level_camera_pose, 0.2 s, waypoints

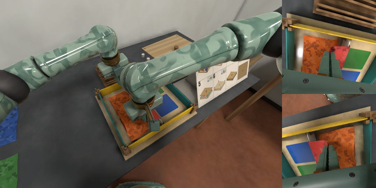R 16 404 206, 9 99 6, -85 10 -52, 2. L -97 404 390, 10 99 6, 85 -12 52, 2. Base. Head 0 52. Camera 516, 0 79 62, 100 0 0
R504601302509599506415510448002 L476601348510599506585488552002 B500500500 E500500

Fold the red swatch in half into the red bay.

R501604300510599507415512448004 L473604346512599507584486552004
